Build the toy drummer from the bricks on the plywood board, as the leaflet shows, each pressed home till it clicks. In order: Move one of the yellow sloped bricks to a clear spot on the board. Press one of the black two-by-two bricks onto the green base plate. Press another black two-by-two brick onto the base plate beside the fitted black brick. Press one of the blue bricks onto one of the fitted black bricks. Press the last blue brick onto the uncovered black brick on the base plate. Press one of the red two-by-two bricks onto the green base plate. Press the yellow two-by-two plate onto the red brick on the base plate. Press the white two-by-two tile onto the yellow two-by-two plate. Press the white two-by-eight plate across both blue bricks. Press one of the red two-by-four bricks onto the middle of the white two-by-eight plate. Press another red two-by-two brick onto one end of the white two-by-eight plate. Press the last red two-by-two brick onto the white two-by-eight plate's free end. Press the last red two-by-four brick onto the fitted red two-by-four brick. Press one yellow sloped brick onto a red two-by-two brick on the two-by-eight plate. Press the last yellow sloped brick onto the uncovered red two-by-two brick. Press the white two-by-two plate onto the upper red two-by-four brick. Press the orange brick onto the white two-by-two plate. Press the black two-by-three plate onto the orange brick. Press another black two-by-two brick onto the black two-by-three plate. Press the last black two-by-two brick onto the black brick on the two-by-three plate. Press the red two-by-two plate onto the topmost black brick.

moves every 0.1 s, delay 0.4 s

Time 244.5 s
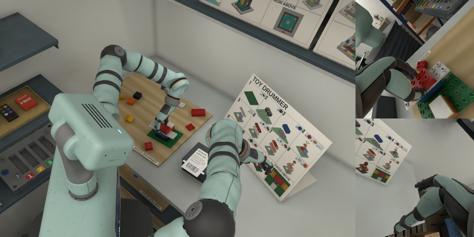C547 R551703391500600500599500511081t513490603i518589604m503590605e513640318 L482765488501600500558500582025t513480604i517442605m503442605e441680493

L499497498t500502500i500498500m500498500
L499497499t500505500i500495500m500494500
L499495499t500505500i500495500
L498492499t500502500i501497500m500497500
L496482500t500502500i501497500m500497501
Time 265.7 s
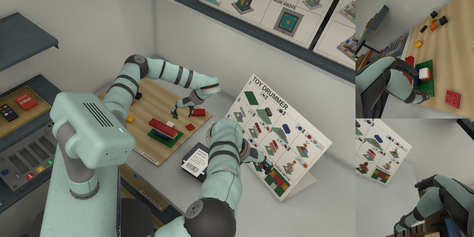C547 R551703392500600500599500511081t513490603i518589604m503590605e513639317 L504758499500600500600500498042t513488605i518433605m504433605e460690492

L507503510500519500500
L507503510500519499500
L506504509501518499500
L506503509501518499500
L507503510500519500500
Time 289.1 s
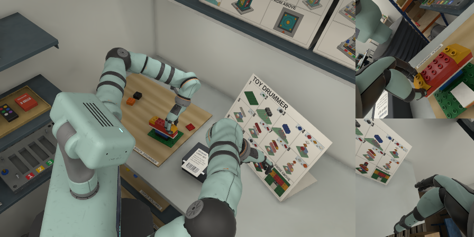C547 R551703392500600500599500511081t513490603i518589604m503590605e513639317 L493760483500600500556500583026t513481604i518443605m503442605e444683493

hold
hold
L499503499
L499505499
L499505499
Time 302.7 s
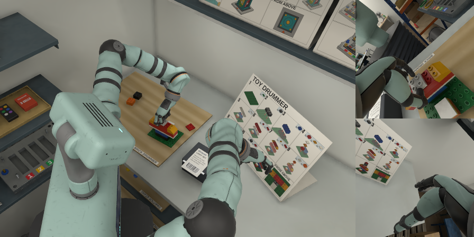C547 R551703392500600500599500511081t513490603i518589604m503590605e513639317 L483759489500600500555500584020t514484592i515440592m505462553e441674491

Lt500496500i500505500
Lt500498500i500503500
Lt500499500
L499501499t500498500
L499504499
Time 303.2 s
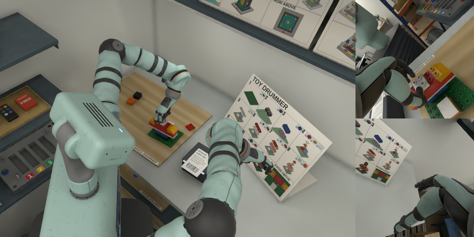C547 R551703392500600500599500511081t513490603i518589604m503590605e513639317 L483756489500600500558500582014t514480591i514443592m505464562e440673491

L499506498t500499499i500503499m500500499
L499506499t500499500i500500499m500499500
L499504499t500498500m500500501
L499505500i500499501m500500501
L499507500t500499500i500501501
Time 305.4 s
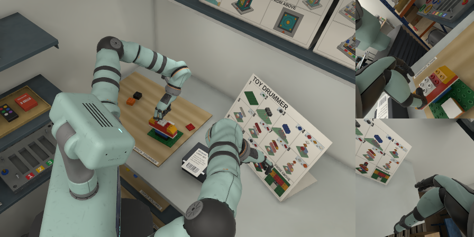C547 R551703391500600500599500511081t513490603i518589604m503590605e513639317 L483751489500600500558499582020t513483591i514438591m505464561e439670490

Lt500508510i500489511m499498517
Lt501518514i502480513m498481536
Lt501522510i503478508m498454539
Lt500518504i504486502m499454526
Lt499510500m500463509
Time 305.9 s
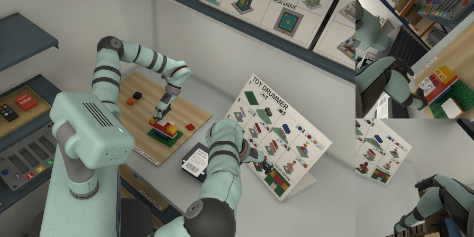C547 R551703392500600500599500511081t513490603i518589604m503590605e513639317 L483751489500600500558500582023t514485592i513435594m505464564e439670490

Lt498505499i502499500m500482500
hold
hold
L494493505500505500500t500494501i500502501m500502500
L489489513500510500500t500489501i500508501m500509500
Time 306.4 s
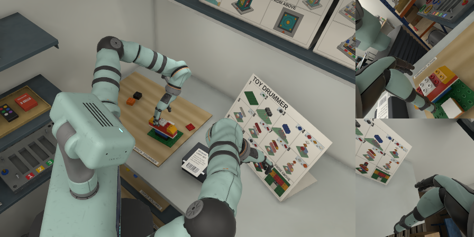C547 R551703392500600500599500511081t513490603i518589604m503590605e513639317 L483751489500600500558500582080t514509604i517411604m503416606e439670490

L484495518500514500500t500488501i500512501m500512500
L481505522500517500500t500488500i500512500m500512500
L480509524500519500500t500488500i500511500m500512500
L480510524501519500500t500494500i500511500m500511500
L479510524501519500500t500494500i500503500m500502500
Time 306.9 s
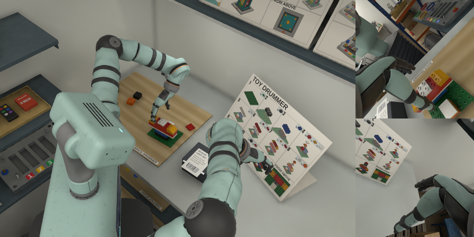C547 R551703392500600500599500511081t513490603i518589604m503590605e513639317 L480749493500600500566500575074t513503605i518416606m503416605e439668489

L479509524501519500500t500496500i500501500m500501500
L479509524501519500500t500499500i500501500m500501500
L480510524501519500500t500497500i500504500m500503500
L480510524501519500500t500499500i500502500m500502500
L480510525501519500500t500498500
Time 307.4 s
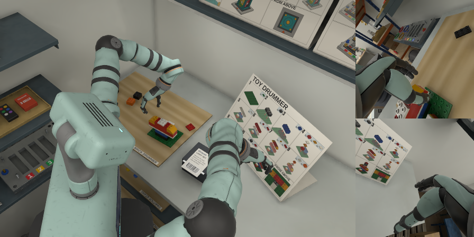C547 R551703392500600500599500511081t513490603i518589604m503590605e513639317 L469755507500600499588500548048t513491605i518431606m503430605e439668489

L479510525501519500500t500493499i500503499m500503499
L479510524501519500500t499500500i500501500m500502500
L480509524501519500500t500501500
L480509524501519500500
L480510524501519499500
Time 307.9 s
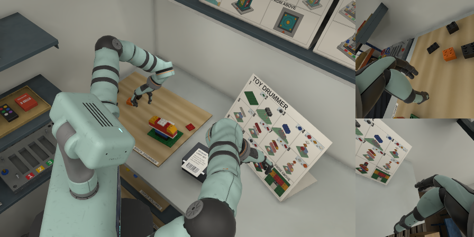C547 R551703392500600500599500511081t513490603i518589604m503590605e513639317 L458761521500600499599500515043t513488605i518433606m503432605e438669489

L479510524501519499500
L481508523501518499500
L483507520501515500500
L489504511501509500500
L496500503
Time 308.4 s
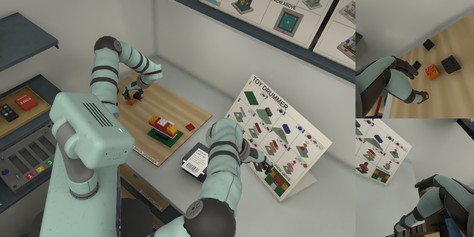C547 R551703392500600500599500511081t513490603i518589604m503590605e513639317 L447767534500600499598500479041t513488604i518434605m503433605e437669490

hold
hold
L500507498
L499516499t500497500i500503500m500503500
L499516499t500495500i500505500m500505500
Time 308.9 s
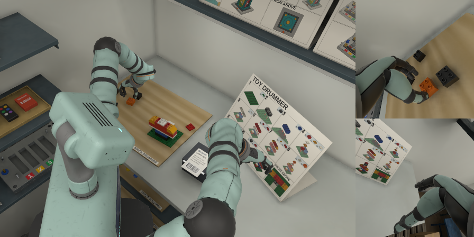C547 R551703392500600500599500511081t513490603i518589604m503590605e513639317 L441770541500600500593500462041t513488604i518434605m503433605e437670490

L499512499i500505500m500505500
Lt500496500i500506500m500505500
L499500498t500496500i500506500m500505500
Lt500496500i500506500m500505500
Lt500501500i500501500m500506500
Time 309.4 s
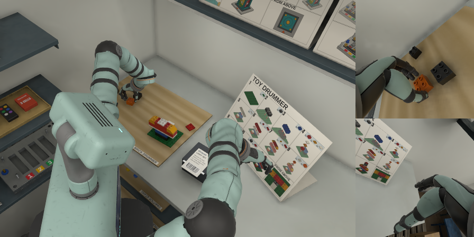C547 R551703392500600500599500511081t513490603i518589604m503590605e513639317 L442776541500600500593500462035t513485604i518437606m503437605e437675491

Lt500495499i500504499m500502499
Lt501485496i500509497m500503498
L500496499t502476493i499514495m500505497
L500484498500501500500t502476493i499514496m500506498
L501470495i499515495m501508497
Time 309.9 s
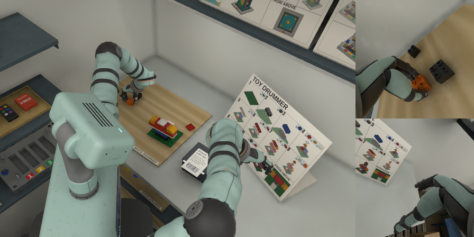C547 R551703391500600500599500511081t513490603i518589604m503590605e513639317 L442777541500600500593500462029t513484605i518442606m503442606e437676492

L507460488500501500500m501508498
L513457481500502500500
L520464472500503500500
L526474464500503500500
L529482460499504500500
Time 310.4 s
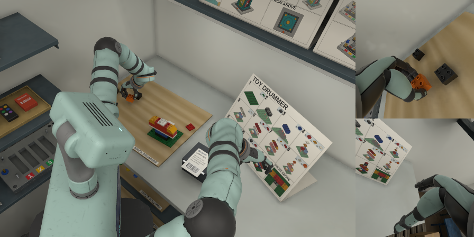C547 R551703392500600499599500511081t513490603i518589604m503590605e513639317 L442769540500600500592500461026t513481604i517443605m503442605e437671490

L530487459499505500500
L531489459499505500500
L531488458499504500500
L530488457499504499500
L530489458499504499500
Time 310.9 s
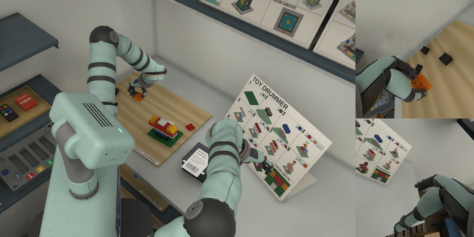C547 R551703391500600500599500511081t513490603i518589604m503590605e513639317 L456754523500600501589500455026t513481604i517443605m504442605e437655483

L531489458499504500500
L530491460499504500500
L523502469499504500500
L514512480
L506510490
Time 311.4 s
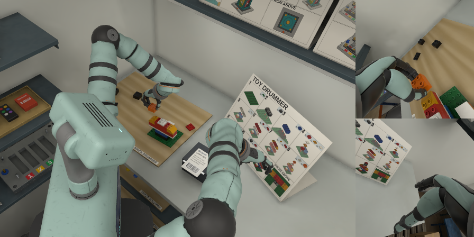C547 R551703391500600500599500511081t513490603i518589604m503590605e513639317 L473749501500600501585500448026t513481604i517443605m504442605e439655482

L501502496500500499500
hold
hold
hold
hold
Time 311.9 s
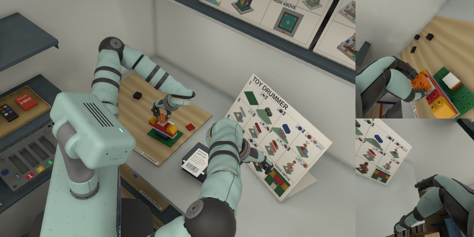C547 R551703392500600499599500511081t513490603i518589604m503590605e513639318 L483751490500600500583500444026t513481604i517443605m504442605e441670490

L499501500500501500500
L498503500
L498503500500501500500
L498502499
L498503499
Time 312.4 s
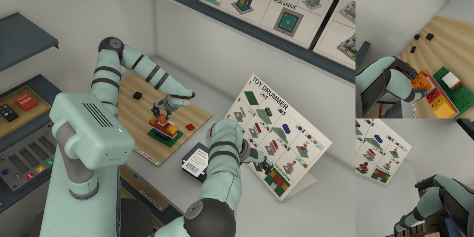C547 R551703391500600500599500511081t513490603i518589604m503590605e513639317 L483751489500600500583500444026t513481604i517443605m504442605e441670490

L499505499
L499507499
L498509499
L498509499
hold
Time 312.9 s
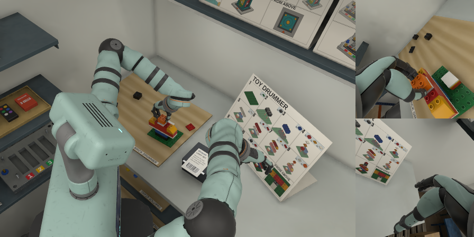C547 R551703391500600500599500511081t513490603i518589604m503590605e513639317 L483753490500600500582500443026t513481604i517443605m504443605e441672491

hold
hold
L498501499
L498497499
L499496499
L499495499
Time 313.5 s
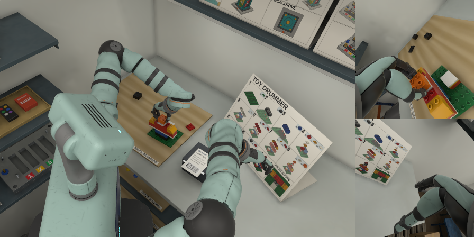C547 R551703391500600500599500511081t513490603i518589604m503590605e513639318 L483754490500600500582500443026t513481604i517443605m504442605e441675491

hold
hold
hold
hold
L498499499
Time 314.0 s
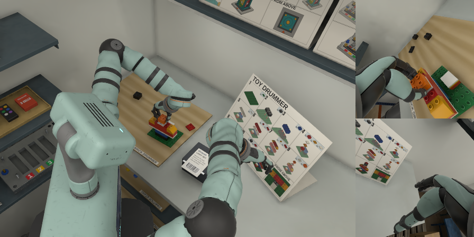C547 R551703392500600499599500511081t513490603i518589604m503590605e513639318 L483753490500600500582500443026t513481604i517443605m504442605e441672491

L498500499
L498502499
L498503499
L498503499
L498505499
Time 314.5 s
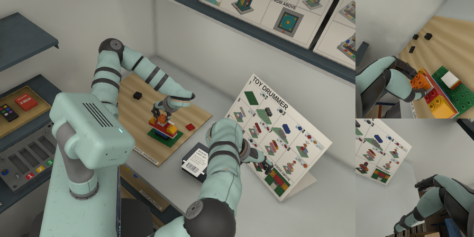C547 R551703392500600500599500511081t513490603i518589604m503590605e513639317 L483753490500600500582500443026t513481604i517443605m504442605e441672490

L499507500500501500500
L499508500
L498507499500500500500
hold
L499506500
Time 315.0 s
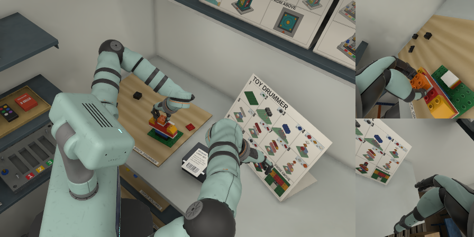C547 R551703391500600500599500511081t513490603i518589604m503590605e513639318 L482754490500600500582500443026t513481604i517443605m504442605e440674491

hold
hold
L498501500
L498498500t501483495i500511497m500506498
L499498499t500494499i500504499m500502499
